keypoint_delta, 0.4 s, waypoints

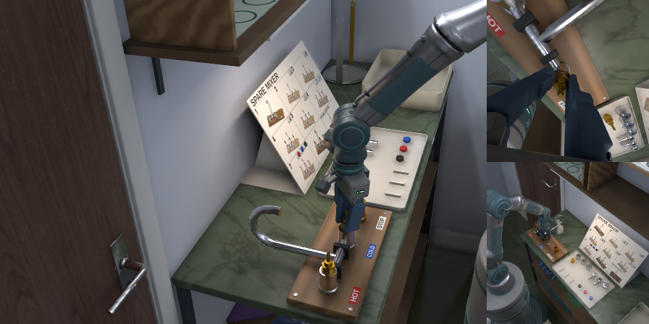R 166 833 1011, -3 100 6, -31 -7 95, 24. Base. Camera 924, -4 55 84, 100 8 0

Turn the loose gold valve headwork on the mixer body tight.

R499501501506501486501499514 B500500500
